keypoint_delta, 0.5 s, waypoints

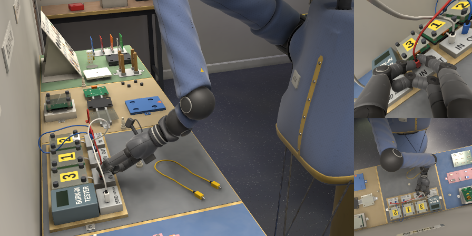R -234 657 1064, -84 53 -3, 24 43 87, 0, tips 0 -4 169, 15 19 179, -15 -25 119. Base. Camera 720, -2 42 91, 100 4 0

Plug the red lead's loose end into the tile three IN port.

R499505493502505510502501512t500516491i500475488m500500499 B500500500
